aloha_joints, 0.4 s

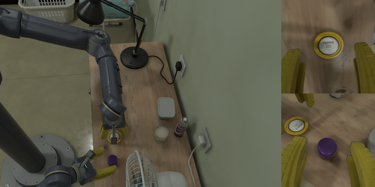R joints 45 44 -63 114 -148 49 4, 611 -92 75, 54 62 -57, 75 -66 0, 73. L joints 71 19 -81 89 -145 112 -36, 604 45 54, 0 0 -100, -93 -37 0, 86. Camera 750 -390 1093, -6 55 -84, 98 21 7
[1.240, 0.335, -1.415, 1.557, -2.526, 1.961, -0.637, 0.78, 0.779, 0.764, -1.091, 1.986, -2.585, 0.861, 0.076, 0.66]

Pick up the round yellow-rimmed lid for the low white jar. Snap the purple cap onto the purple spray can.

[1.199, 0.328, -1.442, 1.524, -2.529, 1.891, -0.618, 0.78, 0.777, 0.707, -1.123, 1.901, -2.599, 0.815, 0.076, 0.65]
